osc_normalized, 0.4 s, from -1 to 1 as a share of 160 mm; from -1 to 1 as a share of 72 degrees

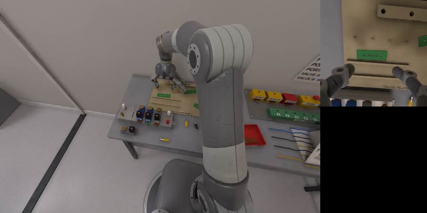R 582 287 105, -1 -1 -100, 10 -99 1, 74, tips 0 -50 176, 30 122 159, 0 48 178, -30 125 157. Camera 10 174 731, 55 14 -83, 24 -97 0

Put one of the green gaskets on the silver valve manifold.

[0.005, 0.015, -0.072, 0.000, 0.000, 0.000, 0.02, 0.000, 0.000, 0.000, 0.000, 0.000, 0.000, 0.000, 0.000, 0.000, 0.000, 0.000, 0.000]
